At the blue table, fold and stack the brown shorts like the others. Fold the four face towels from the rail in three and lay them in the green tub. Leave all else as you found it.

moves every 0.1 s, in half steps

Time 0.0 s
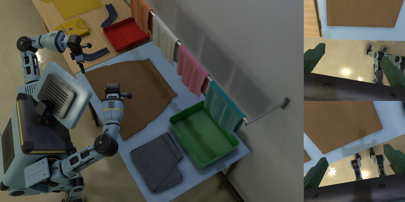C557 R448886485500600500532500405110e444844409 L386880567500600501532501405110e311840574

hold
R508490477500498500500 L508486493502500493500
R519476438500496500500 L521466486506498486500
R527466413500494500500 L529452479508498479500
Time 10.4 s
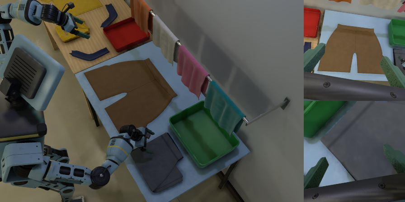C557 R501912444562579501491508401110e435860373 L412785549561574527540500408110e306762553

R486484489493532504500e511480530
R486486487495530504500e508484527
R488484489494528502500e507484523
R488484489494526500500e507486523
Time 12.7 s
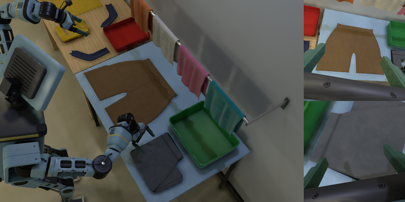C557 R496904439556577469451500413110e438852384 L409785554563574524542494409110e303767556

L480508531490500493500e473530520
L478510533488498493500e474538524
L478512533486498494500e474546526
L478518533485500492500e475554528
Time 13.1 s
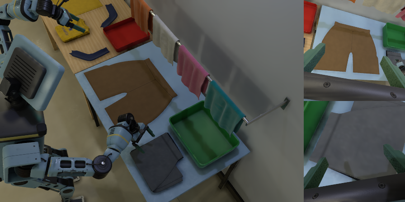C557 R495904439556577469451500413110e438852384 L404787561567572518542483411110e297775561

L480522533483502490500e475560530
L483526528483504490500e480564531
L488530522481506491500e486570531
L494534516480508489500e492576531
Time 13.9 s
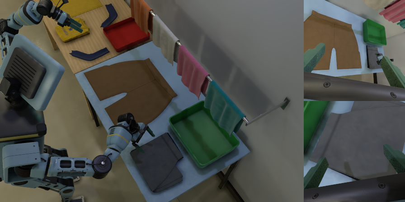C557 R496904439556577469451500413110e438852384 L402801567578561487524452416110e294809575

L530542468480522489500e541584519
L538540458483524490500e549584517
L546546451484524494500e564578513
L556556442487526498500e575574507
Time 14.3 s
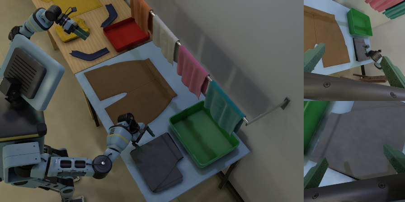C557 R496904439556577469451500413110e438852384 L410810558578552466506439421110e305827579

L563572438492526502500e582568501
L566590433498526509500e584558496
L564602433503524516500e585548490
L556608436508522519500e579538485
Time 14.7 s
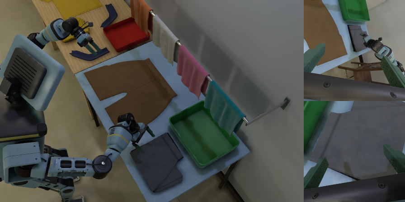C557 R496904439556577469451500413110e438852384 L425829544566556450494437422110e324840578

L548612436512522521500e572530483
L539616434517522522500e572526481
L532610437521522521500e569522480
L525606436523522520500e566516477
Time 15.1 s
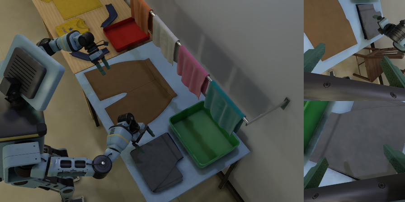C557 R496904439556577469451500413110e438852384 L434854530546572448490446417110e340846574

L519602436523522520500e566512475
L512594440525524520500e563508473
L505590446526524517500e561506472
L503578451527522515500e554502472
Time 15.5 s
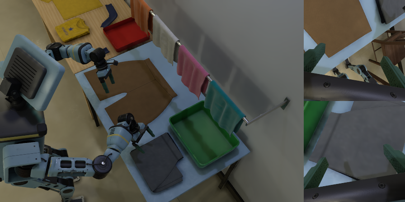C557 R496904439556577469451500413110e438852384 L438875517526586456482460410110e354849568

L500572456527522513500e552500470
L498566463526522511500e548498471
L495560470528522511500e544496473
L495552476526520509500e542494473
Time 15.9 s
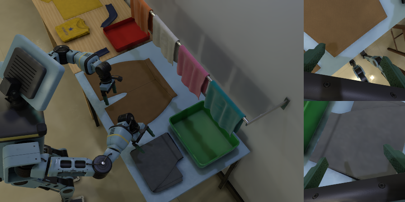C557 R496904439556577469451500413110e438852384 L438891509511595472469477408110e365848562

L496544480523518508500e536494475
L496540485523516506500e533494476
L495532489522514504500e527494480
L496526493518514505500e524494481
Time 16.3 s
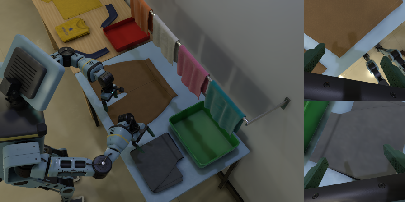C557 R496904439556577469451500413110e438852384 L437899505503599488459491409110e372847557

L496522495516512504500e520494484
L499516498513508502500e515494487
L499512498509506502500e512498490
L500508500506504500500e508498493
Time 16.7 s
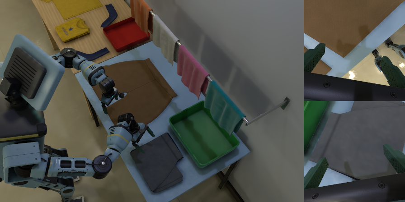C557 R496904439556577469451500413110e438852384 L437903504500600498452498412110e376846554

L498506499504504501500
hold
L500500500
hold
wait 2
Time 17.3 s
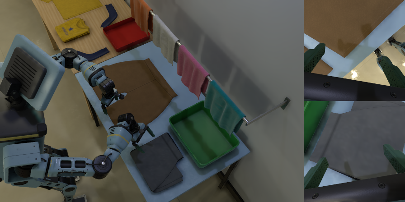C557 R496904439556577469451500413110e438852384 L436904504500600500451500413110e376846553

B504499506
B510499516
B517498527
B524497537
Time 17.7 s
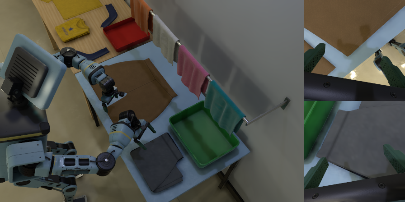C557 R499904447558577471455500411110e444852390 L437904510500600500455500411110e375846556

B530496546
B535496555
B540496562
B544496569
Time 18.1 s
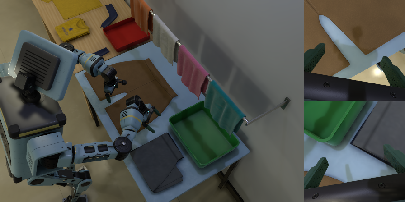C557 R509904478561577481471500404110e465852413 L438904530500600500470500405110e369846565

B546496573
B548496576
B550496578
B550496578
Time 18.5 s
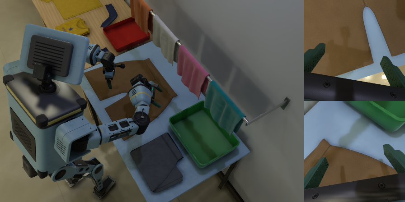C557 R515904518564577494490500400110e486852450 L434904555500600500490500401110e358846577

B548496576
B545496571
B543496567
B538497560
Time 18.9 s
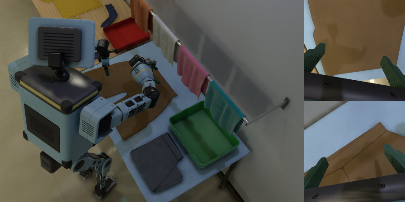C557 R510904569563577510516500401110e498852490 L422904584500600500515500401110e345846585

B533497553
B528497544
B522497535
B515498524
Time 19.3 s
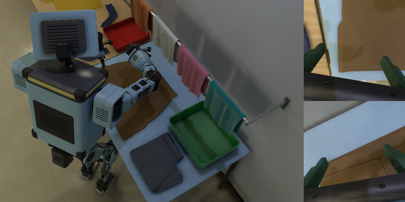C557 R501904596561577519529500404110e501852517 L413904599500600500529500404110e336846589

B508499513
hold
hold
hold
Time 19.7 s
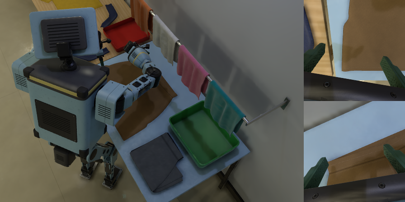C557 R499904601561577520532500405110e501852521 L411904601500600500531500405110e334846590

hold
hold
hold
hold
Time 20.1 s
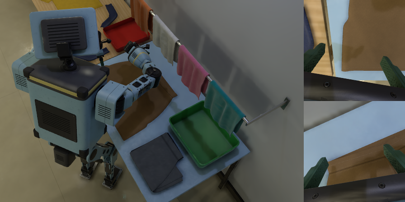C557 R499904600561577520532500405110e501852521 L411904601500600500531500405110e334846590

R486514525500488500481 L474514489500488500481
R473530551500476500462 L446528478500476500462
R467534559500474500500 L434536473500472500500
R468532555500474500460 L439534476500474500474
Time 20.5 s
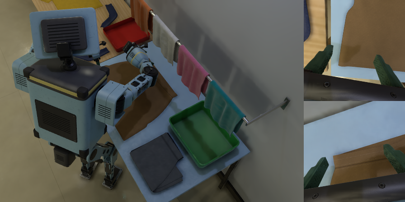C557 R495909609558577528544500410108e495854524 L401909597500600500545500410074e325849588

R481538541500482500460 L452538479500484500500
R495540524502494499462 L466542485500496500492
R499542519 L473544487498500501500
R499542517500500500482 L473544487498500501491
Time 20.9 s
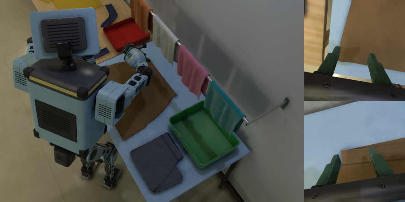C557 R492917616556576533550500414055e487857527 L393918593500600500551500414055e317853585

R499540517 L471546487
R499536517 L473542487
R499522511 L485524492
R499508502 L495508497
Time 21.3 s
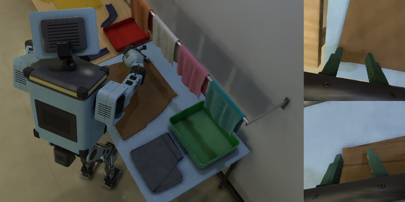C557 R492925619556577532550500414046e478859530 L388926591500600500551500414046e313856582

hold
hold
R500510500 L500510500
R500520500 L500522500e504502501
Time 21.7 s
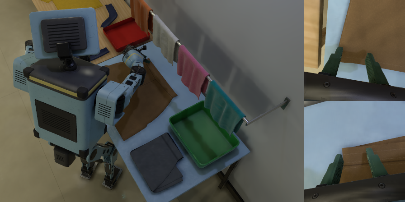C557 R492926619556577532550500414046e478859530 L388927591500600500551500414046e313856582

R500524500 L500526500
R500522500 L501522502
L499514498
R500504500 L499504498
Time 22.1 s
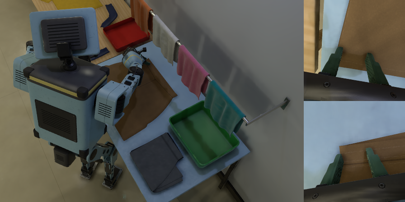C557 R492930619556577532550500414046e475861530 L388932591500600500551500414046e314857582

hold
hold
R500504500 L500504500
R500508500 L500508500
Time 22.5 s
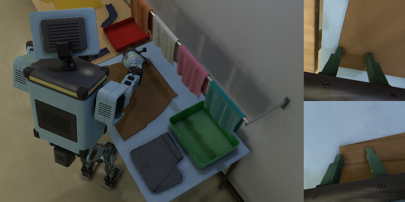C557 R492931619556577532550500414046e474861530 L388932591500600500551500414046e314857582

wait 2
R500504500
hold
L500506500
R500506500 L500508500
R500508500 L500510500
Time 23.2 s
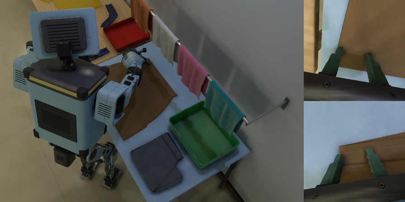C557 R492931619556576533550500414046e473861530 L388932591500600500551500414046e314857582

hold
R500508500 L500512500
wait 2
R501508498499500502494 L501508498500500500494
R503506495499500502490 L503506495500500500490
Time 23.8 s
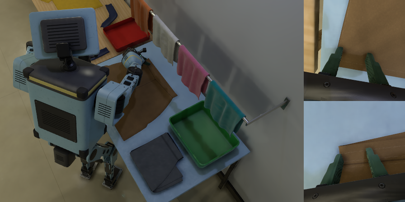C557 R492931619556576533550500414042e474861530 L388932591500600500551500414042e314857582

R505506494 L503506495
R505506494500500500490 L503506495500500500491
R506506492500500500490 L502506493
R506506492498500501496 L502506493500500500495
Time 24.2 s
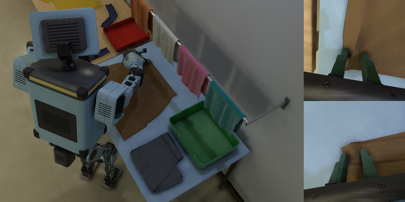C557 R493931618556576533551501414026e477862529 L389932590500600501551500414027e314858582

R506506492 L504506491
R506506492498500501493 L502506493498500501493
R508506491e513496496 L502506493
R506506492500502500494 L502506493501500502494
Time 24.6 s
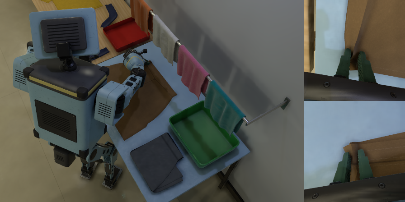C557 R493931617555576533551500414016e479862528 L389932589501600500551500414016e315858581

R508506491 L504506491
R506506492498500501497 L504508491498500501496
R508506491 L502508493
R506506492 L502508493498500501503
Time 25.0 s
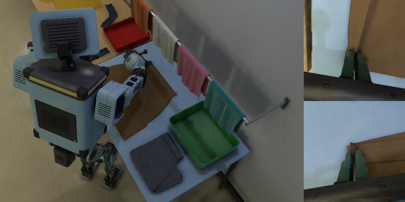C557 R494931615556576533551500414006e481862527 L390932588500600500551500414004e315858582

L502508493
hold
L499506496500500500495
hold
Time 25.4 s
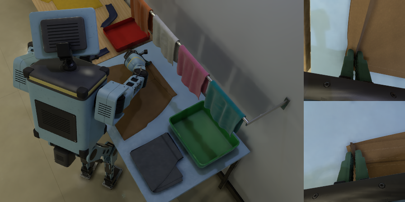C557 R494931615556576533551500414006e482862527 L390932587500600501551500414004e316859581

L499508498
hold
hold
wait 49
R505496496 L501488498
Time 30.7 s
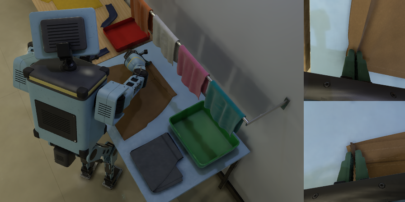C557 R494931615556576533551500414006e482862527 L391932587500600500551500414002e316859581

R505486496 L501470496
R506478498 L503460495
R501476498 L502458493
R503478497 L504454491
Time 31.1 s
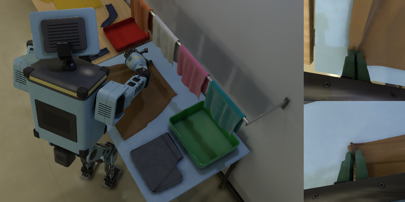C557 R495926614556577533551500414006e486860526 L391923585500600501551500414002e315856583

R503478497 L507450488
R503478497 L508450485
R503478495 L510452483e510478512
R503480495 L516450475
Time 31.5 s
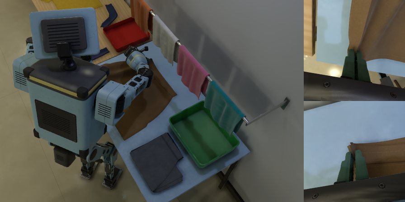C557 R495921613556577533551500414006e489859525 L393912582500600501551501414002e316852585

R504480493 L520448469
R508480491 L520446467
R506480492 L519446465498500501500
R506480492e517486495 L521446465
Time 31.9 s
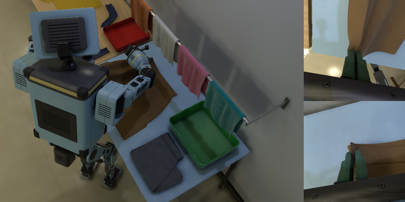C557 R496916611555577533551500414006e493857524 L398900574500600500551500414002e321849587

R506480492 L521448465
R505484490 L523456458
R507486488 L527464450
R507484488 L529466450
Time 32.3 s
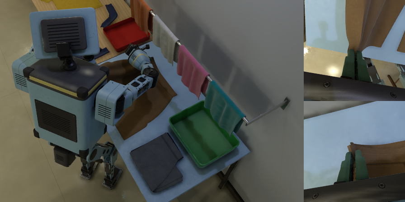C557 R498912609556577533551500414006e497855522 L403890565500600501551500414002e329846589

R507484490 L529466450
R507486490 L529466450498500501500e556478507
R507486490 L526470453e553460510
R506492492 L516482470e533468507
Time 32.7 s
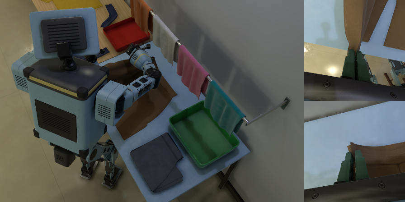C557 R499909607555577533551500414006e501854520 L409883555500600500551500414002e341841591

hold
hold
hold
hold
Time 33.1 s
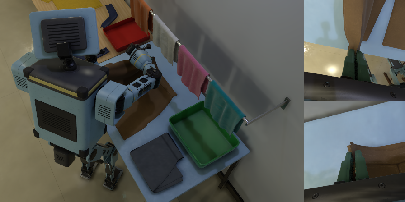C557 R499909607555577533551500414006e501854520 L409883554500600500551500414002e343840591

B499499500
B496495500
B492489500
B488482500
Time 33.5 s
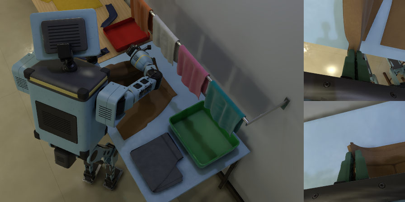C557 R501909604556577532551499414006e503854518 L411883551500600500551500414002e344840589

B484477500
B481473500
B479470500
B477467500
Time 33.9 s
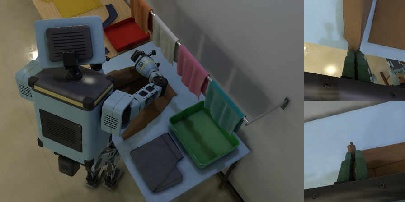C557 R509909590556577532551500414006e510854506 L419883538500600500551500414002e351840577

B476466500
B475465500
B476466500
B477468500
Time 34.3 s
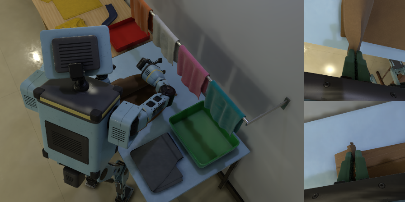C557 R519909574555577533551500414006e520854489 L429883522500600500551500414002e361840561

B479471500
B482474500
B485478500
B488483500
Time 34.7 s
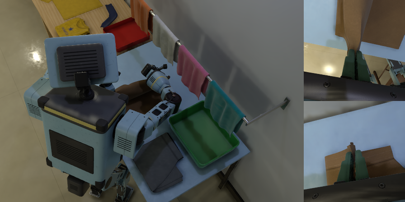C557 R526909563555577533551500414006e527854477 L436883510500600500551500414002e369840548

B492489500
B497495500
hold
hold
